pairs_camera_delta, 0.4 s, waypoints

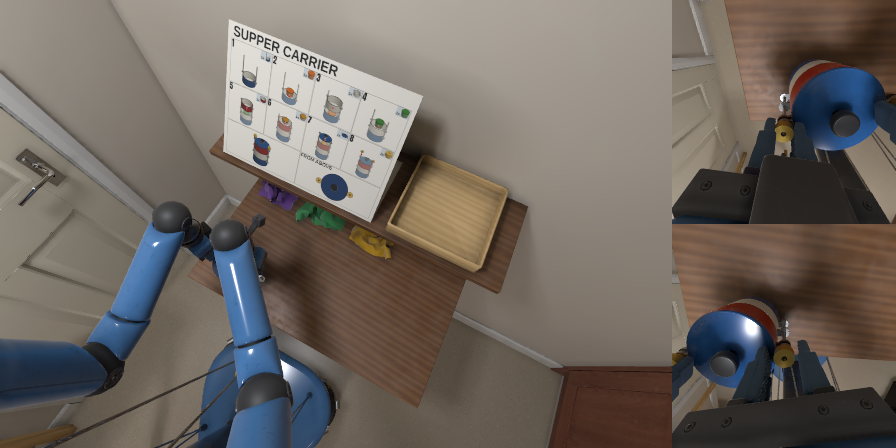R -224 117 883, -2 40 92, 97 21 -7, 34. L -351 77 897, -2 40 92, 73 63 -26, 22. Base. Camera 1037, 2 -40 -92

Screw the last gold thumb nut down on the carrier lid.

R: position x=+0 y=+0 z=+0 rotation rx=+0.0 ry=-0.1 rz=-0.2 grip=-34 | L: position x=+0 y=+0 z=+0 rotation rx=+0.1 ry=+0.0 rz=+0.1 grip=-7 | base forward=+0 left=+0 turn_left=+0.0
